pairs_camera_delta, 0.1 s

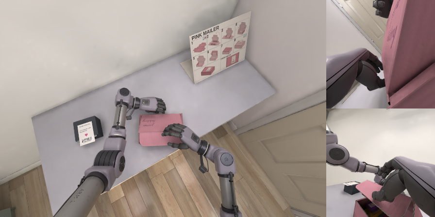R 21 135 632, -86 8 51, -35 -82 -46, 50, tips 15 14 125, 23 79 126, 5 80 125, -14 80 122, -35 80 109. L -17 17 827, 55 27 79, -84 12 54, 26, tips 15 -26 125, 22 -67 125, 5 -67 125, -13 -67 122, -32 -68 110. Base. Camera 1605, 0 -36 -93

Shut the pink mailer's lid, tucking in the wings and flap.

R: position x=-1 y=+5 z=+16 rotation rx=+0.5 ry=+0.0 rz=+0.0 grip=+1 thumb thumb_x=+0 thumb_y=-1 thumb_z=+0 index index_x=+0 index_y=+0 index_z=+0 ring ring_x=+0 ring_y=+0 ring_z=+0 little little_x=+1 little_y=-1 little_z=+0 | L: position x=+0 y=+0 z=+0 grip=+1 thumb thumb_x=+0 thumb_y=+0 thumb_z=+0 index index_x=+0 index_y=+1 index_z=+0 middle middle_x=+0 middle_y=+0 middle_z=+0 ring ring_x=+0 ring_y=+0 ring_z=+0 little little_x=+0 little_y=+0 little_z=-1 | base forward=+0 left=+0 turn_left=+0.0
